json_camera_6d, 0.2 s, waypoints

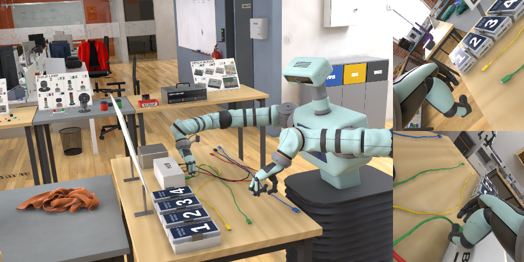R -22 185 1693, 5 96 28, 28 26 -92, 6, tips 14 26 90, 15 53 91, 5 37 62. L 211 204 1283, 5 96 28, 96 -13 25, 15, tips 14 -20 90, 14 -58 92, 5 -37 62. Base. Camera 696, -5 -96 -28
{"right": {"position": [-0.022, 0.185, 1.693], "rotation": [0.959, -0.125, 0.255, 0.279, 0.258, -0.925], "gripper": 0.006, "thumb": [0.014, 0.026, 0.090], "index": [0.015, 0.053, 0.091], "middle": [0.005, 0.037, 0.062]}, "left": {"position": [0.211, 0.204, 1.283], "rotation": [-0.276, -0.253, 0.927, 0.960, -0.127, 0.251], "gripper": 0.015, "thumb": [0.014, -0.020, 0.090], "index": [0.014, -0.058, 0.092], "middle": [0.005, -0.037, 0.062]}, "base": [0.000, 0.000, 0.000]}

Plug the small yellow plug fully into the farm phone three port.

{"right": {"position": [-0.019, 0.177, 1.692], "rotation": [0.957, -0.128, 0.261, 0.285, 0.250, -0.925], "gripper": 0.005, "thumb": [0.013, 0.025, 0.090], "index": [0.015, 0.053, 0.092], "middle": [0.005, 0.037, 0.062]}, "left": {"position": [0.211, 0.204, 1.283], "rotation": [-0.273, -0.258, 0.927, 0.961, -0.122, 0.249], "gripper": 0.014, "thumb": [0.014, -0.021, 0.091], "index": [0.014, -0.058, 0.092], "middle": [0.005, -0.037, 0.061]}, "base": [0.000, 0.000, 0.000]}
